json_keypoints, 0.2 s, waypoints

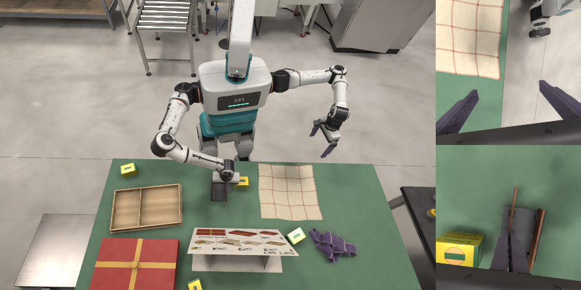R 413 -112 834, 0 -1 -100, -24 -97 1, 3. L 321 420 973, 0 0 -100, -100 0 0, 128. Base. Camera 860 -267 2017, -52 13 -84, 21 98 2
{"right": {"points": [413.3, -111.8, 954.0, 416.0, -101.1, 833.9, 410.3, -123.7, 834.0]}, "left": {"points": [320.1, 419.5, 1092.7, 246.6, 419.5, 972.4, 394.6, 420.0, 973.0]}, "base": [0.0, 0.0, 0.000]}

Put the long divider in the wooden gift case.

{"right": {"points": [413.5, -114.8, 984.8, 415.9, -105.3, 864.8, 411.0, -125.1, 864.9]}, "left": {"points": [320.0, 419.6, 1092.7, 246.5, 419.5, 972.4, 394.5, 420.0, 973.0]}}
